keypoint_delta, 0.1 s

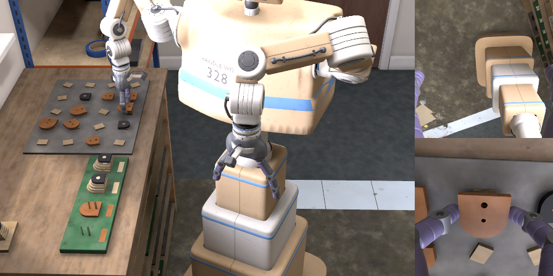R -328 1181 1727, 0 100 0, -5 0 -100, 48, tips 0 -33 146, 0 32 147. L 59 899 985, 0 100 0, -89 0 46, 126, tips 0 75 146, 0 -74 147. Base. Camera 2022, -2 61 79, 100 3 0

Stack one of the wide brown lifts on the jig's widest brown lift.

R495465479500501485501501514t500507499i500492499 L500500500 B500500500
